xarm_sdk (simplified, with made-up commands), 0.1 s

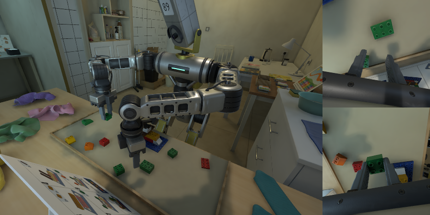R 422 -206 109, 1 0 -100, -100 -7 -1, 30. L 531 52 79, 0 0 -100, 54 84 0, 41. Base. Camera 802 303 493, -76 -43 -49, -51 86 5
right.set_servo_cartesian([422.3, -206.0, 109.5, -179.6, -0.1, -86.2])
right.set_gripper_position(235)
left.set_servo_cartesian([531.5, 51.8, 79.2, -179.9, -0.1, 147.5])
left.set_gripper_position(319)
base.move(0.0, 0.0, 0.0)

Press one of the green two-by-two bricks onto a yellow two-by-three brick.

right.set_servo_cartesian([390.0, -157.7, 118.7, -180.0, 0.3, -87.8])
right.set_gripper_position(3)
left.set_servo_cartesian([554.2, 66.7, 72.9, -180.0, 0.0, 154.8])
